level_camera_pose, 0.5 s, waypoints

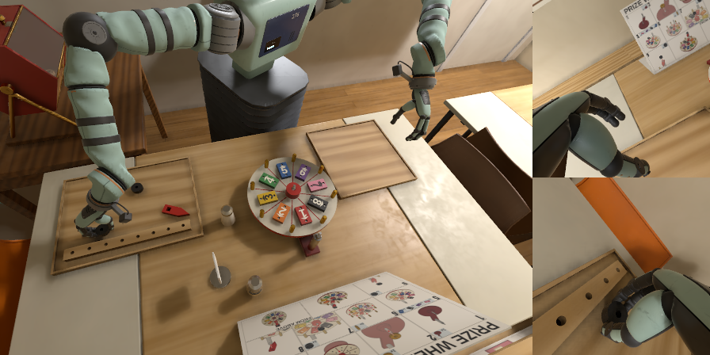R -398 670 256, 0 100 -1, -91 -1 -41, 23, tips 13 21 104, 19 57 105, 3 56 105. L 434 513 528, -27 96 -13, -40 1 92, 57, tips 13 -4 104, 18 -74 105, 4 -74 105. Base. Camera 706, 5 83 55, 100 -7 0
R401667314500600499409499459023t500500500i500500500m500500500 L608628382473596487460501592057t500500500i500500500m500500500 B500500500

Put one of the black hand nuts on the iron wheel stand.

R420659318500600500446500416009t503526490i498482494m501490496 L609628382473596487460501592057
